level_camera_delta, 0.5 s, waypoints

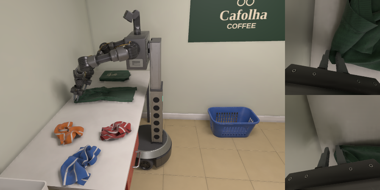R -683 894 1938, -46 89 1, 89 46 -2, 20. L -688 893 1683, -33 94 4, 93 34 -12, 20. Base. Camera 1723, -2 46 89, 100 4 0

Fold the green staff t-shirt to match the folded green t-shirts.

R478500502500500504505 L471500504500500505504 B500500500
